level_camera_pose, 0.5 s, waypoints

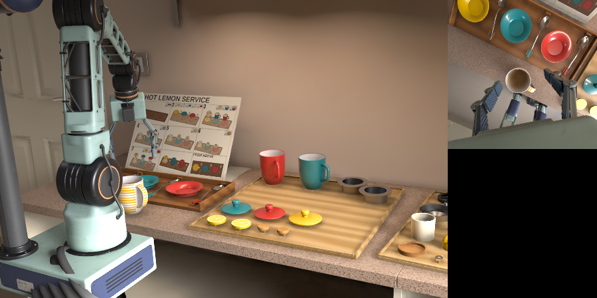R -290 443 1598, -3 98 18, 99 -1 17, 106. Base. Camera 1411, -2 27 96, 100 6 0
R427611649497598518599499517106 B500500500

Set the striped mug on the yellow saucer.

R424611647497598520599500516103
